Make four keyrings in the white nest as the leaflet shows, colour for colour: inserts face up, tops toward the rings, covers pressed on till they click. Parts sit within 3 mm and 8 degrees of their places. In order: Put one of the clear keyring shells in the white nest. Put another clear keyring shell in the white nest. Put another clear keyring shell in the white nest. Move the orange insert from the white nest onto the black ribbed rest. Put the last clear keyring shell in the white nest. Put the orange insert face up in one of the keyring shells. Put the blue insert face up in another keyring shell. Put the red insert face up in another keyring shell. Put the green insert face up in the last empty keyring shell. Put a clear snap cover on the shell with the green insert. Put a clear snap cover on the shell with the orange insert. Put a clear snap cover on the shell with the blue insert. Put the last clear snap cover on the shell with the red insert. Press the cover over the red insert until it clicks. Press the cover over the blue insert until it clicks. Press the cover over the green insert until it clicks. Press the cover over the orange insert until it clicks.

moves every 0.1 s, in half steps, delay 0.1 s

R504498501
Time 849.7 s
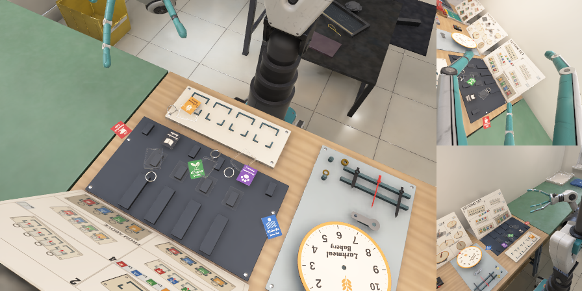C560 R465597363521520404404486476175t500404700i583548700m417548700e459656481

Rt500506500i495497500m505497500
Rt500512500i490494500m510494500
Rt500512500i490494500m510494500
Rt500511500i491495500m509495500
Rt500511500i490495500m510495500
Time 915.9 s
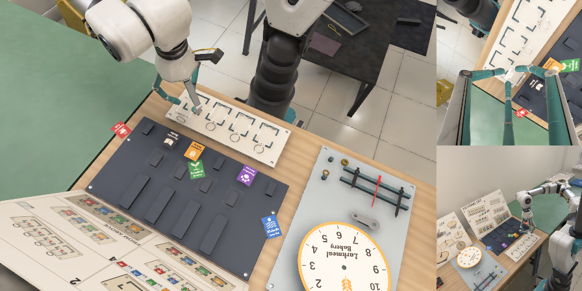C560 R489652369509598518455520413032t500481698i522509699m478509699e418582416

R521526537
R519522535
R519516530
R516512525
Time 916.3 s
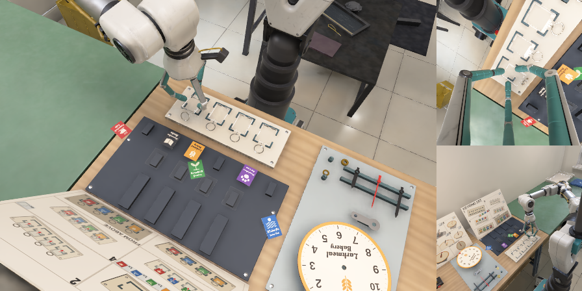C560 R492656375509598518455520413032t500481698i522509699m478509699e417584418

R514508520
R510504514
R505502508
hold
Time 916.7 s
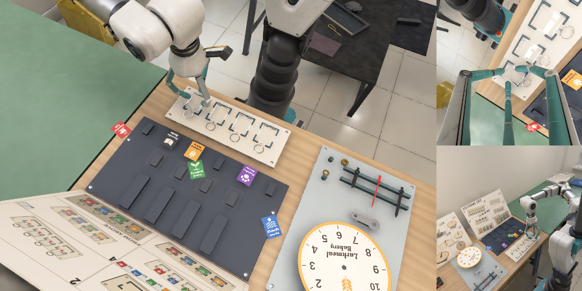C560 R494658378509598518455520413032t500481698i522509699m478509699e417585419

hold
hold
hold
hold
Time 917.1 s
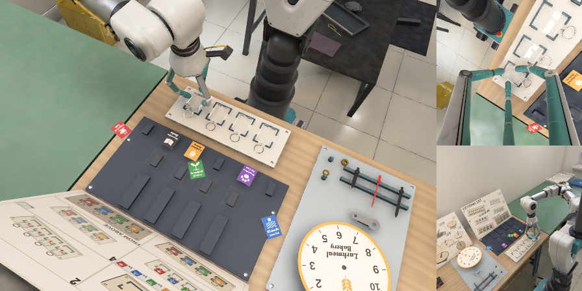C560 R494658379509598518455521413032t500481698i522509699m478509699e417585419

R504498501503500499500
R506500502505500498500
R504504501508500496500
R503504503510500497500
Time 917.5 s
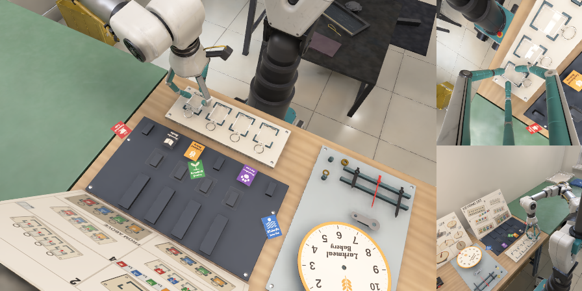C560 R494658379510597520455522413032t500481698i522509699m478509699e417586418

R504504501510500495500
R506504500510500495500
R504504499
R501502503
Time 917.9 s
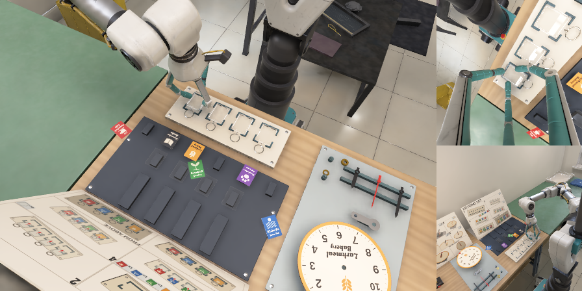C560 R495659379513596525456528415032t500481698i522509699m478509699e418587417

R500500500
R499498496
R499498491497500501500e499492504
R497498490497500503500
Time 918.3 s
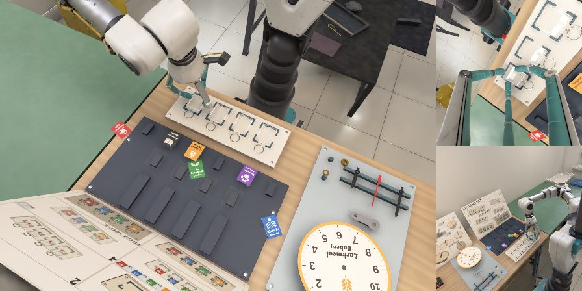C560 R495660379513596526456529415032t500481698i522509699m478509699e418587417

R499498496492500504500
R503500499492500505500
R504500501490500505500
R505502504490500505500
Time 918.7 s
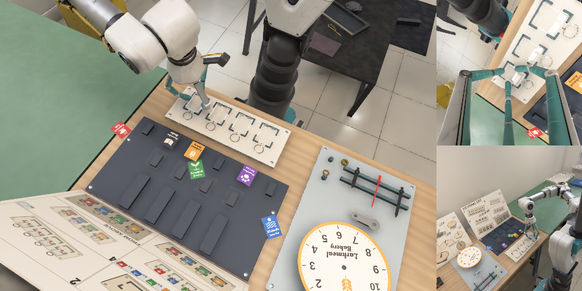C560 R494660378511597523455525414032t500481698i522509699m478509699e418586418

R506500506492500504500
R505500508
hold
hold
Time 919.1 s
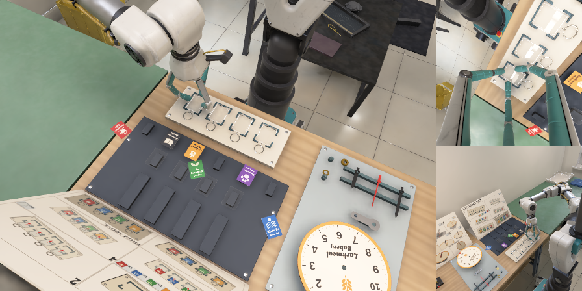C560 R494660378509598519455521413032t500481698i522510699m478510699e417586418

hold
hold
hold
Rt500494501i498500499m502500499
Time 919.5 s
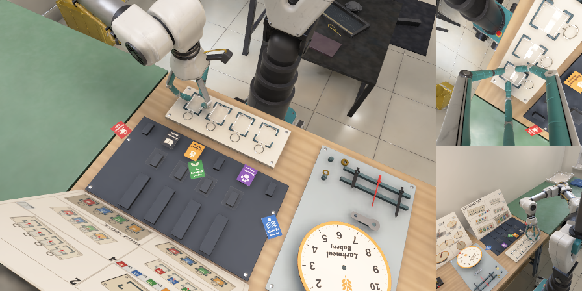C560 R494660378509598518455521413032t500481698i522510699m478510699e417586419

Ri503502500m497502500
Rt500494502
Rt500494501i504501500m496501500
Ri504502500m496502500
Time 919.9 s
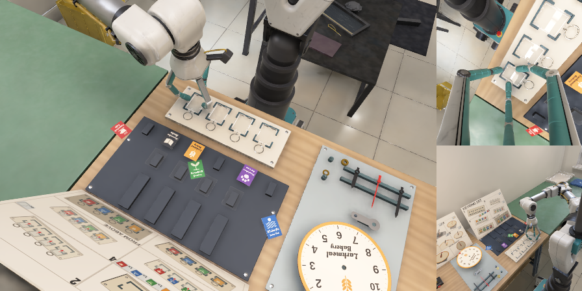C560 R494660379509598519455521413040t500474699i524512699m476512699e417586419

Ri503503501m497503501
Rt500498500
Ri500502501
Rm500501500
Ri499501500m501501500
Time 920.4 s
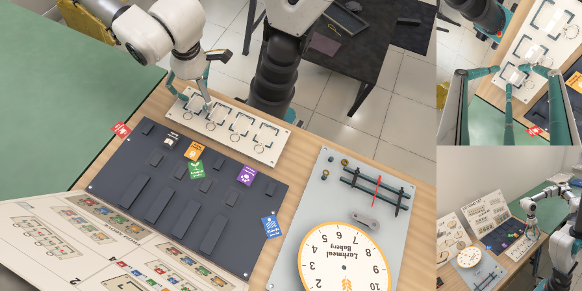C560 R494660379510598519455521413049t500469700i527516700m473516700e417586419

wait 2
R503490499t500499500
R503480497497500501500
R503466486495500502500
R503458474490500503500
R505456451487500502500
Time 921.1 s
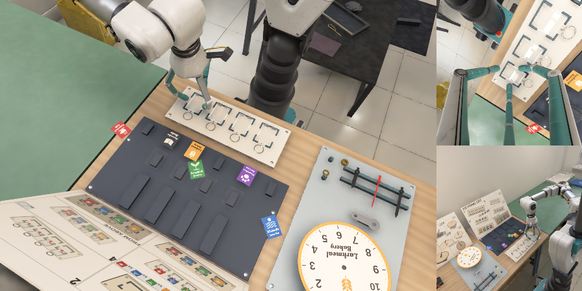C560 R494657377509598517455519413050t500468700i527516700m473516700e417584418

R506460430484502503500
R505468410486502503500
R505478398490500503500e519484447
R503490393e527490437
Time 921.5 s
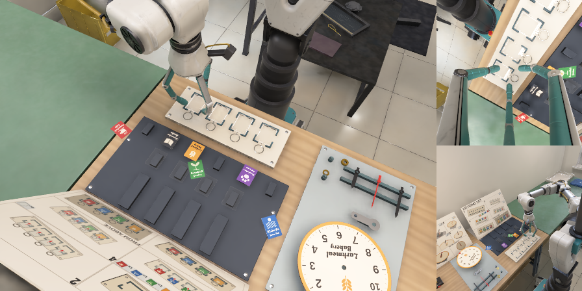C560 R495651365508599509454512412050t500468700i527516700m473516700e420581411

R504500395502500501500e530496434
R503508410506500500500
R504514425511500500500
R503516446509500499500
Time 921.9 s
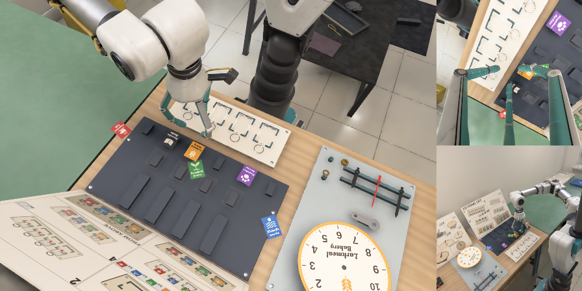C560 R495651348507599511454513412050t500468700i527516700m473516700e425580399

R503516463506500500500
R501512479504500499500
hold
R503502499500500500500
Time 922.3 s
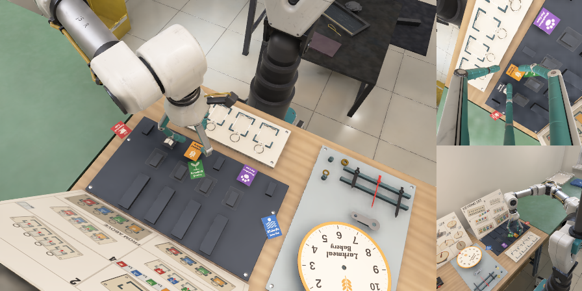C560 R495654342508598516454518413050t500468700i527516700m473516700e428582395

hold
hold
hold
hold
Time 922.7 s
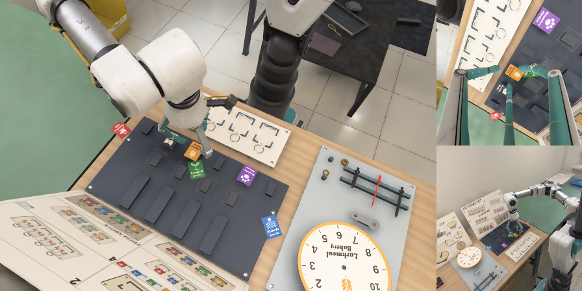C560 R495654342508598516454518413050t500468700i527516700m473516700e428582395

R503508499t500505500i495497500m505497500
R503516499
R503526499t500501500i499499500m501499500
R502528501t500507499i491495498m508495498
R501524503t500502500i499500500m501500500
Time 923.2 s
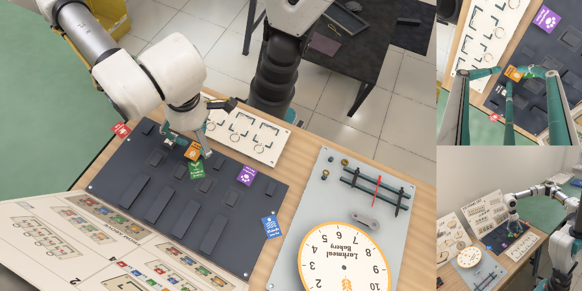C560 R495657342508598516454518413042t500472700i523513700m477513700e428584395

R501518503
R504512501i504502501m497502501
R504506501
Rm499500500
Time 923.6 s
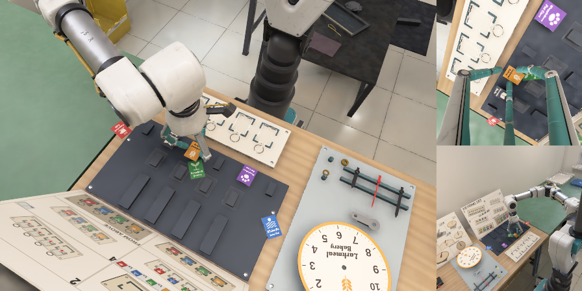C560 R495661342508598516454518413037t500475700i522513700m479513700e428585395

hold
hold
Rt500505500i495497500m504497500
hold
Rt500501500i499499500m501499500
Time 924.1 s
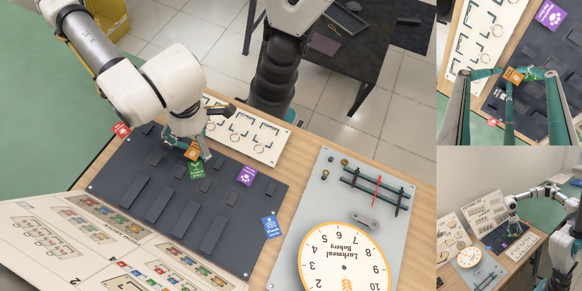C560 R495661342508598516454518413031t500479700i519511700m480511700e428585395

R502500501t500503499i495498499m505498499
Rt500501500i498500500m502500500
Rm502500500
Rm502500500
Rm502501500
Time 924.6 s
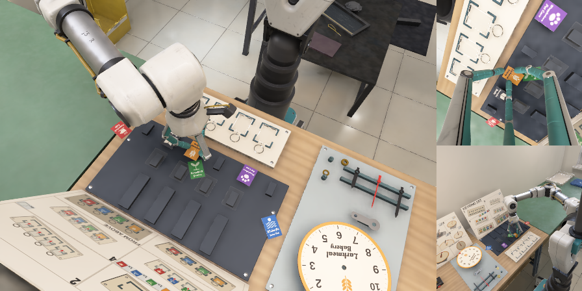C560 R495661342508598515454517413028t500480700i518510700m482510699e428585395

hold
R504500501
hold
R502498501i498501500
Rm502501500
R502498501m503501500
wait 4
R504496501m502500500
R502494501i498500499
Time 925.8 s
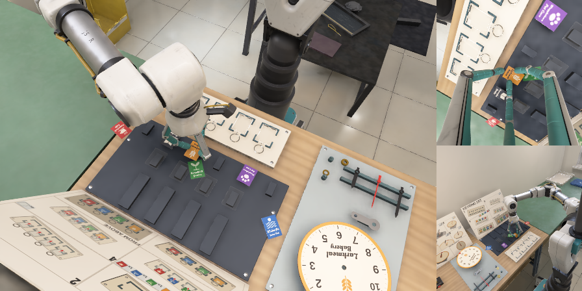C560 R495661342508598516454518413028t500480700i518510700m482511700e428585395

R503492499
R503488499
R503482499m503499499
R502474501m502499499
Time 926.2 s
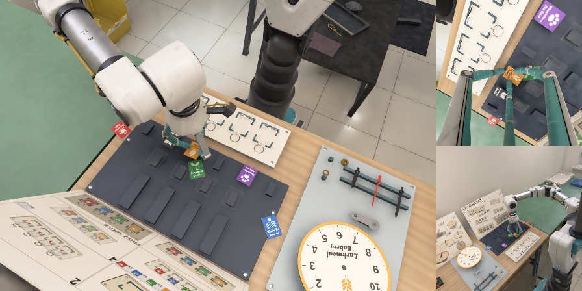C560 R495659342508598516454518413026t500480700i516510699m484510700e428585395

R502472501i500500501m500499500
R502474501i501500500m498500500
R503480499i501500500
R503486499
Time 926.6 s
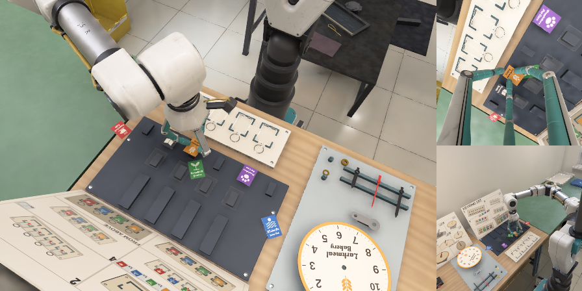C560 R494655342508598516454517413027t500480700i517510699m483510699e428583395

hold
hold
hold
hold
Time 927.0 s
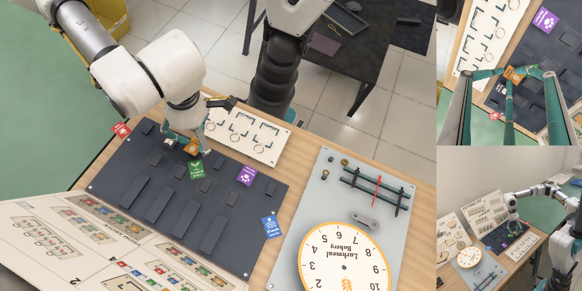C560 R494655342508598516454518413027t500480700i517510699m483510699e428583395

hold
hold
R511492504496500501500
R520486509487500500500
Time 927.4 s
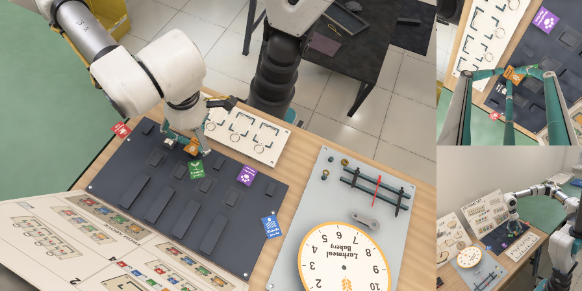C560 R495654342508599515454517413027t500480700i517510699m483510699e428583395

R539482516477500500500
R557482525468500499500
R582486532464500500500e491486512
R600486536464502500500
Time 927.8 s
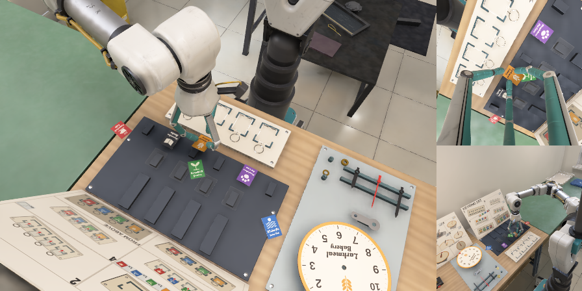C560 R503652344508600500454503411027t500480700i517510699m483510699e426581398

R618490538474500501500
R628496540
R629504536503498503500
R621510531516500504500
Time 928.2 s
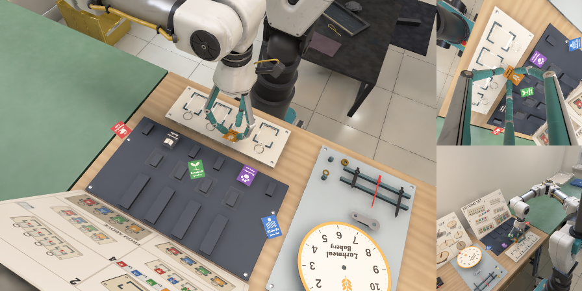C560 R522651350507599489454493411027t500480700i517510699m483510699e434579387

R604516525526500505500
R585522518530500505500
R559526513526498503500
R538526507519498500500
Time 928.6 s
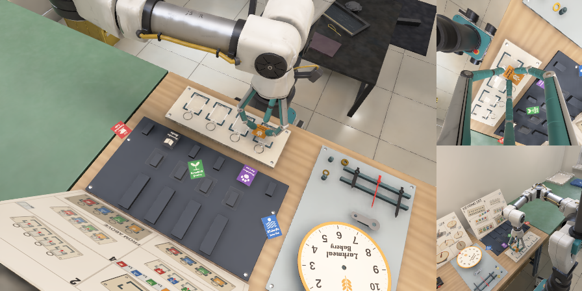C560 R537655354504600504455505411027t500480700i517510699m483510699e448581372

R519520505
R509512503
R504506501500500500500
R502502501
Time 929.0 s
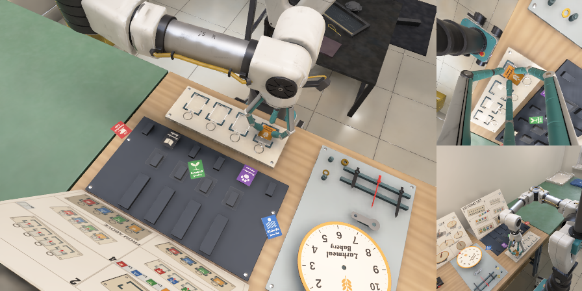C560 R539658355504600508455509411027t500480700i517510699m483510699e450584371

hold
hold
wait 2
R504502501
R504506501
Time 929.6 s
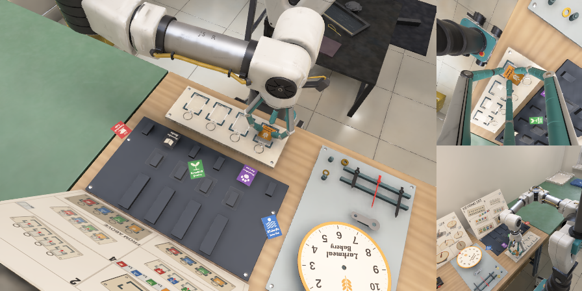C560 R539658355504600508455509411027t500480700i517510699m483510699e450584371

R504508501
R504506499
R502504501
R501502503
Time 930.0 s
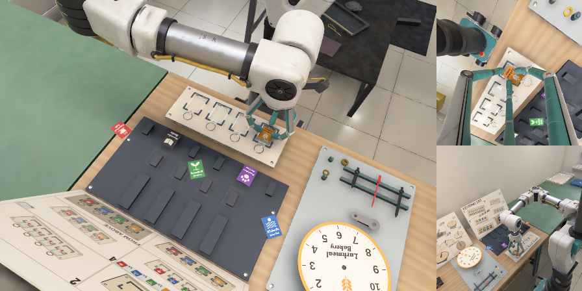C560 R539659355504600508455509411027t500480700i517510699m483510699e451585370

R501502503
R504500501
R506500502
R505500504
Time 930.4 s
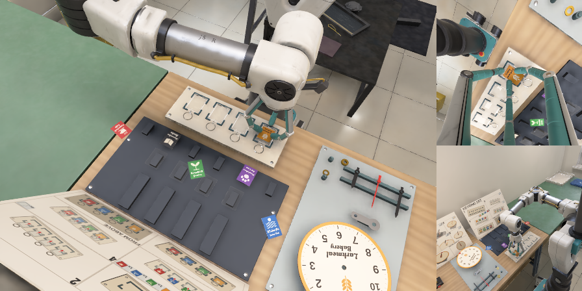C560 R539660355504600508455509411027t500480700i517510699m483510699e451585370

R504500506
hold
hold
Ri500499501
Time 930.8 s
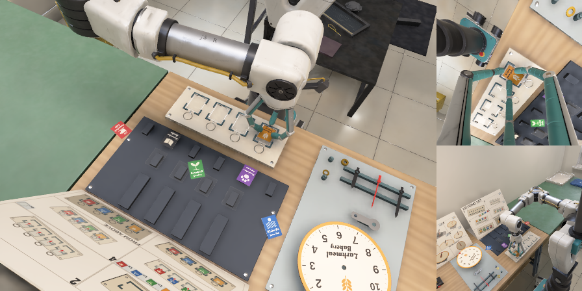C560 R540660355504600508455509411027t500480700i517510699m483510699e451585370

hold
hold
hold
Rt500498500i501501500m498501500
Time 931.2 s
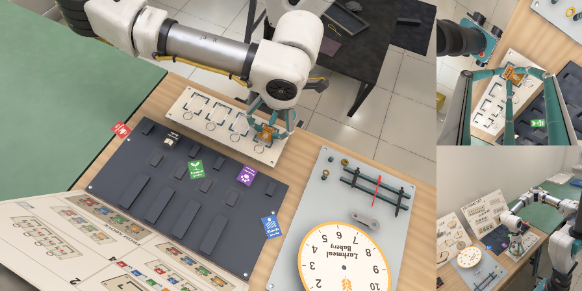C560 R540660355504600508455509411027t500480700i517510700m483510699e451585370

hold
Rm498501500
Rt500498500i502501500m498501500
Rm498501500
Rt500498500m498501500
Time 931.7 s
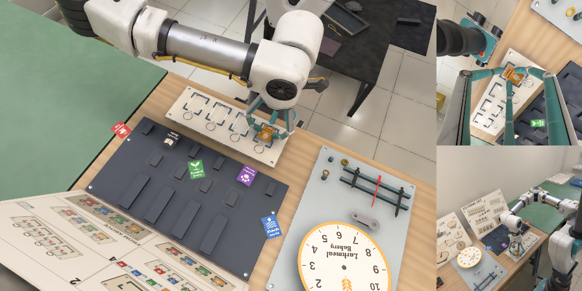C560 R540660356504600508455509411032t500477700i518511700m480511699e451585370

Rt500498500i502501500m498501500
Rt500498500i502501500m498501500
Rt500498500i503501500m498501500
hold
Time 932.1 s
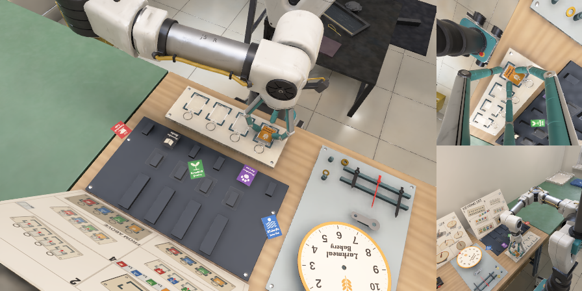C560 R540660356504600508455509411036t500475700i520511700m478513699e451585370

Ri503501501
hold
Ri502502501
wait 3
R503492499497502501500t500501500i501501500
R501482496494506500500i502501500
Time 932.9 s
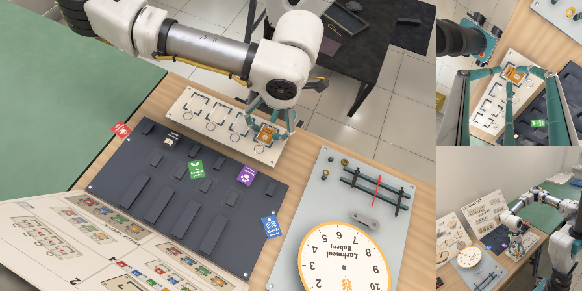C560 R540660356504600508455509411038t500474700i521512700m477513699e451585370

R502474488485516499500
R500470481478528496500
R502472471469542493500
R503474463463552491500i499500500
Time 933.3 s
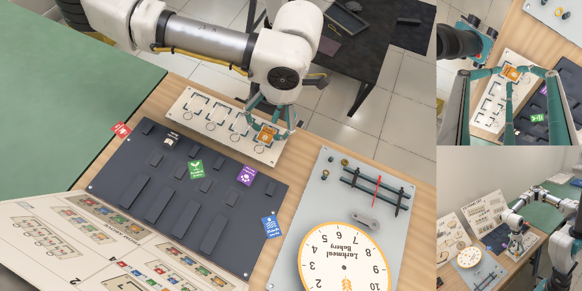C560 R540656353506600499446502416039t500475700i523513700m477513699e448582372

R502478454460562486500m501500500
R500482447458568481500
R500488441462574476500
R502492437466576471500
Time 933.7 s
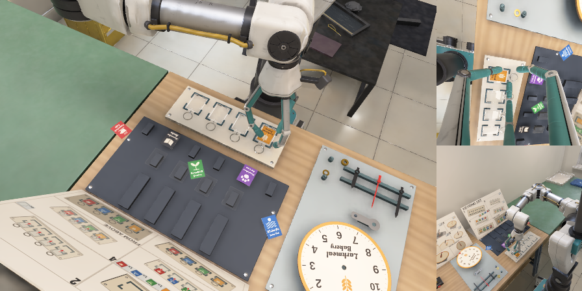C560 R540653343509596474420491441038t500475700i522513700m478513699e445580375

R501494432471578468500
R502496429478578467500e494534504
R503498427485578465500e503538499
R502500422492578463500
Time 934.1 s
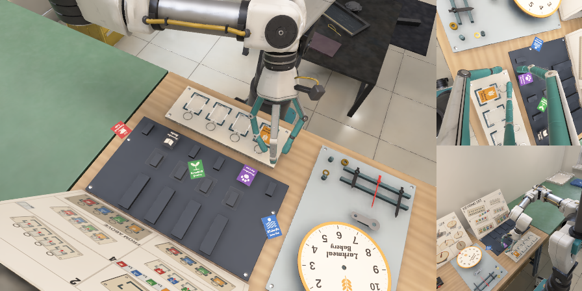C560 R539651330510589455402502482038t500475700i522513700m478513699e445585375

R503502420500580464500
R502502418507580464500
R505502417513580469500
R505504417521580471500
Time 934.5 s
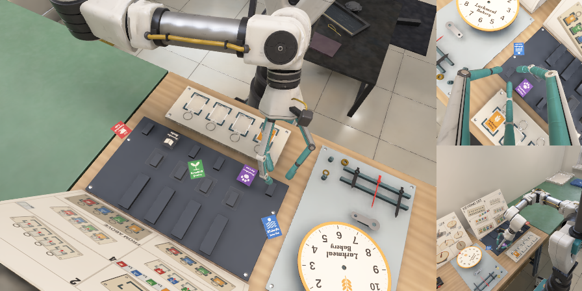C560 R539652317507588452406522527038t500475700i522513700m478513699e450593372

R505504417527580478500
R506506419532580482500
R506506424534576489500
R506508430534570495500
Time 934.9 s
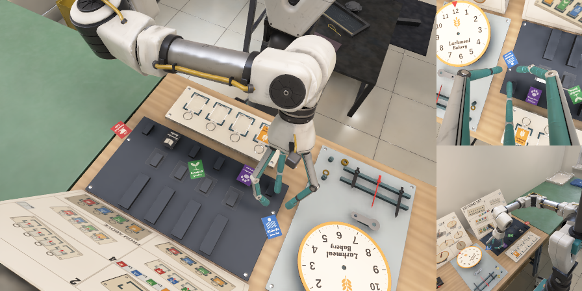C560 R539653304499594466432525569038t500475700i522513700m478513699e462596364

R505510440530558498500
R505510451527548501500
R505510463520536503500
R503508474516526504500
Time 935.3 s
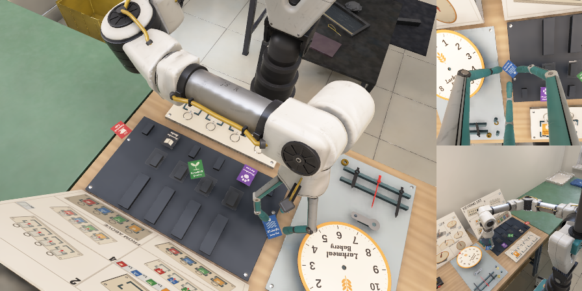C560 R539656295492599485460510591038t500475700i522513700m478513699e475595358

R503506486509516503500
R502504494
R501502498
hold
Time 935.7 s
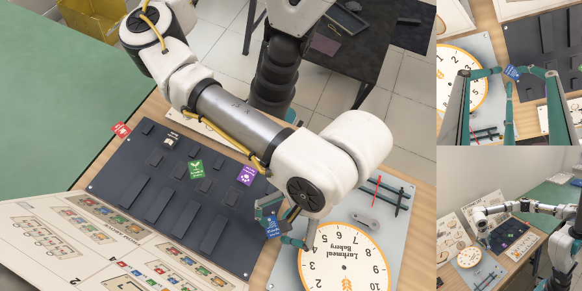C560 R539657293489599492468504595038t500475700i522513700m478513699e479594356

hold
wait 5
R502508501
R500518500
R500526500
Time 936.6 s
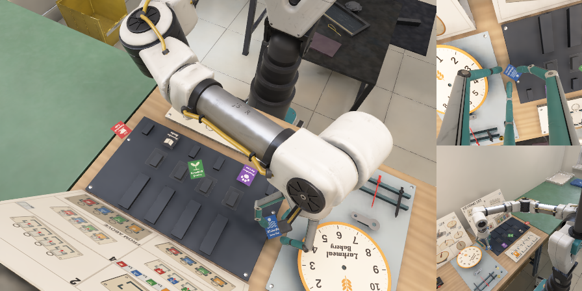C560 R539658293489599492468504595038t500475700i522513700m478513699e479595356

R500528500
R502524501
R502520501
R500512500
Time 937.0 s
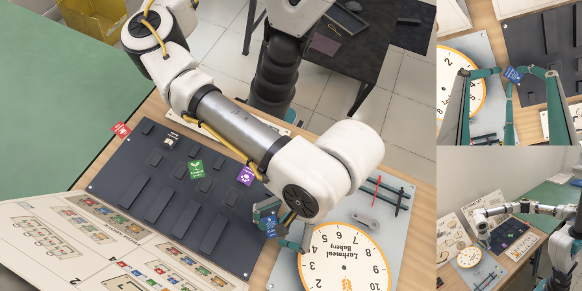C560 R539662293489599492468504595038t500475700i522513700m478513699e479597357

hold
R502502501
R502500501
hold
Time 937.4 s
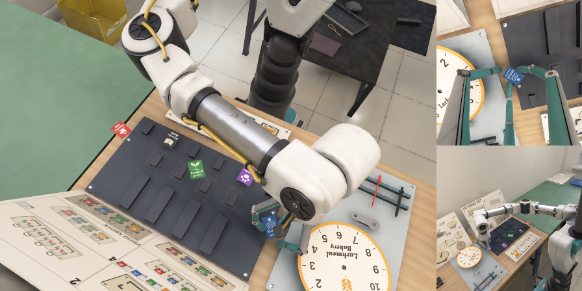C560 R538664292489599492468504595038t500475700i522513700m478513699e479598357

hold
Rt500505500i495497500m504498500
hold
Rt500504500m504498500
Rt500503499i496498498m504498499
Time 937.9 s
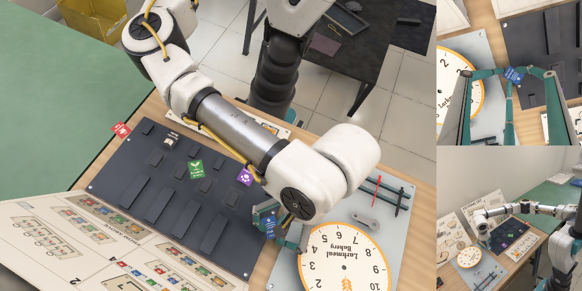C560 R538664293489599492468504595031t500479700i519511700m481511699e479598357

Rt500502499m503498499
Rt500500501i498499500m502499500
Rt500499501m502499501
hold
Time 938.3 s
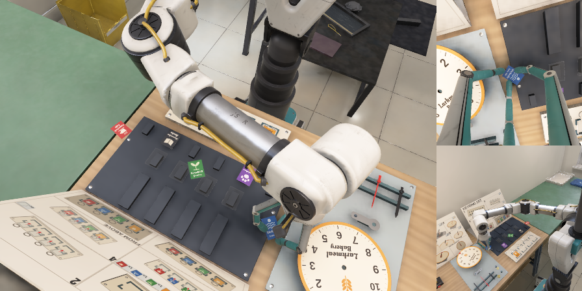C560 R539663293489599492468504595028t500480700i519510699m482510699e479598357

Ri498500500
Ri497500500
R502500501
hold
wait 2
